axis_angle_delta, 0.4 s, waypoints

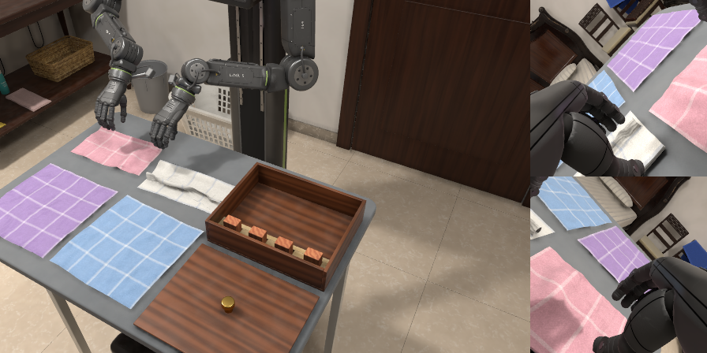R 457 -139 81, 18 3 -98, 97 17 18, 42, tips 13 12 104, 18 66 105, 3 67 105, -10 67 102, -23 68 92. L 454 30 82, 18 -3 -98, -97 14 -18, 42, tips 13 -12 105, 17 -66 105, 3 -66 105, -10 -67 102, -23 -68 92. Base. Camera 1212 767 848, -65 -37 -66, -49 87 0

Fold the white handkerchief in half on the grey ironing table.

right position: 1.1 17.1 -2.3; rotation: -0.11 0.97 0.22 6.9; gripper: 4.2; thumb: 0.0 0.0 0.0; index: 0.0 0.1 0.0; middle: 0.1 0.0 0.0; little: 0.0 -0.1 0.0
left position: 0.5 17.2 -2.4; rotation: 0.15 0.96 0.23 7.0; gripper: 4.2; thumb: 0.0 0.0 0.0; middle: 0.0 0.0 0.0; ring: 0.0 0.0 0.0; little: 0.0 -0.1 0.0
base: 0.0 0.0 0.0
